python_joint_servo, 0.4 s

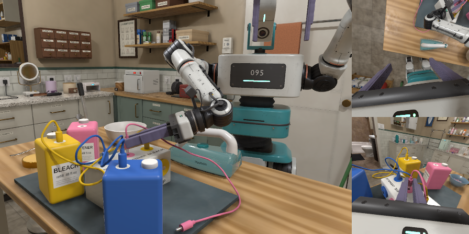R joints 107 4 -136 73 64 -101 -50, 629 -284 1013, 40 -87 -30, -91 -42 1, 15. L joints 144 15 -96 69 138 -115 62, 366 72 1297, 0 0 -100, 0 -100 0, 128. Torso joints 345. Base. Camera 1211 70 1224, -91 -35 -21, -36 93 1
right.servo_j([1.871, 0.071, -2.367, 1.275, 1.120, -1.754, -0.871])
right.gripper.move(0.015)
left.servo_j([2.513, 0.258, -1.669, 1.196, 2.411, -2.008, 1.089])
left.gripper.move(0.128)
torso.move(0.345)
base.move(0.000, 0.000, 0.000)

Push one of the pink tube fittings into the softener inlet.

right.servo_j([1.864, 0.070, -2.368, 1.273, 1.117, -1.753, -0.867])
right.gripper.move(0.000)
